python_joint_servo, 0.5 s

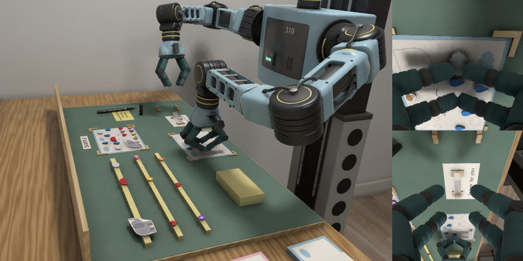R joints 104 92 -99 133 -76 84 40, 337 -278 132, -1 26 -97, -100 0 0, 28, tips 19 -22 131, 19 22 131, -19 22 131, -19 -22 131. L joints 68 28 -85 117 -110 88 88, 350 17 17, 0 -10 -100, 100 2 0, 7, tips 19 12 109, 19 -11 109, -19 -7 108, -19 7 108. Torso joints 635. Base. Camera 737 874 451, -36 -85 -37, -93 37 5
right.servo_j([1.822, 1.609, -1.736, 2.320, -1.320, 1.471, 0.707])
right.gripper.move(0.028)
right.move_thumb(0.019, -0.022, 0.131)
right.move_index(0.019, 0.022, 0.131)
right.move_middle(-0.019, 0.022, 0.131)
right.move_ring(-0.019, -0.022, 0.131)
left.servo_j([1.179, 0.497, -1.487, 2.046, -1.925, 1.534, 1.544])
left.gripper.move(0.007)
left.move_thumb(0.019, 0.012, 0.109)
left.move_index(0.019, -0.011, 0.109)
left.move_middle(-0.019, -0.007, 0.108)
left.move_ring(-0.019, 0.007, 0.108)
torso.move(0.635)
base.move(0.000, 0.000, 0.000)

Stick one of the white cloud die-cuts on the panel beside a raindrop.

right.move_thumb(0.019, -0.023, 0.132)
left.servo_j([1.168, 0.495, -1.496, 2.036, -1.938, 1.520, 1.538])
left.gripper.move(0.000)
left.move_thumb(0.019, 0.010, 0.107)
left.move_index(0.019, -0.007, 0.107)
left.move_middle(-0.019, -0.005, 0.107)
left.move_ring(-0.019, 0.005, 0.106)
